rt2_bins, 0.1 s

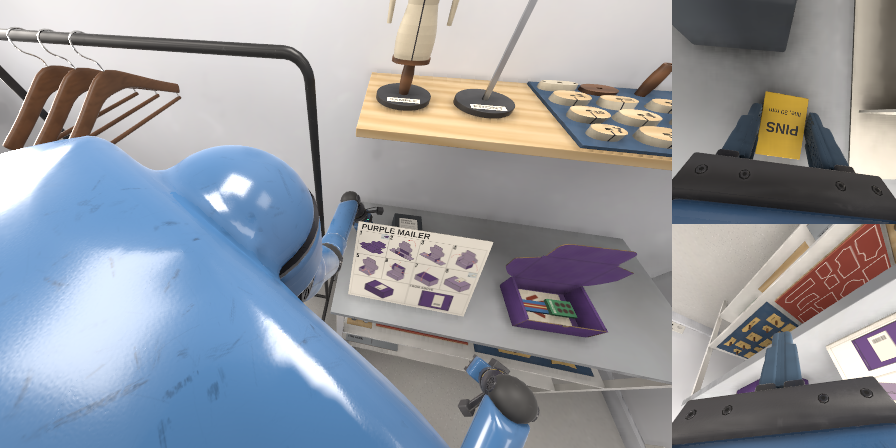R 443 -115 935, 41 6 -91, -17 99 0, 0. L 546 442 860, 30 -40 -87, -79 -61 0, 52. Base. Head 54 52. Camera 74 62 1683, 36 51 -78, 81 -58 0

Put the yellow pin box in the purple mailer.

0 128 128 128 128 128 128 252 128 128 128 128 128 128 134 128 128 128 128 128
